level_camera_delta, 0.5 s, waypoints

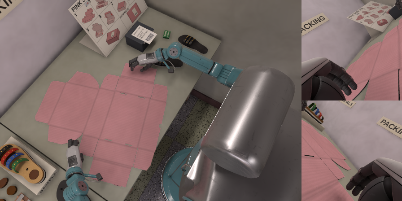R -81 988 594, -48 88 -3, -88 -48 -7, 38, tips 14 21 124, 21 74 125, 4 74 125. L -334 989 185, -17 89 43, 33 46 -83, 41, tips 16 -17 125, 21 -74 125, 4 -74 125. Base. Camera 1818, -1 92 39, 100 1 0

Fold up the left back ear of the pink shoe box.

R517504489499494499511t501489501i500500500m500500500 L515503495501508500497t500496499i500500500m500500500 B500500500
